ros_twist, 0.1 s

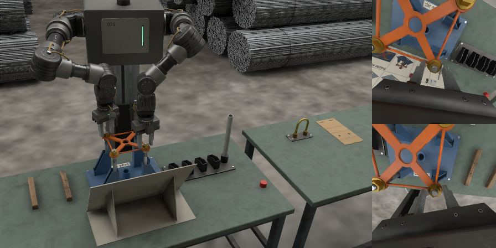R 385 -117 235, 0 0 -100, 51 -86 0, 42. L 496 41 235, 0 -1 -100, -33 95 0, 42. Base. Camera 1871 -168 1230, -81 23 -54, 23 97 7

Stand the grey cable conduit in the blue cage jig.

right_twist: {linear: {x: 0.000, y: 0.000, z: 0.000}, angular: {x: 0.00, y: 0.00, z: 0.00}}
right_gripper: {position: 0.042}
left_twist: {linear: {x: 0.005, y: 0.003, z: 0.019}, angular: {x: 0.00, y: 0.00, z: 0.00}}
left_gripper: {position: 0.042}
cmd_vel: {linear: {x: 0.000, y: 0.000}, angular: {z: 0.00}}
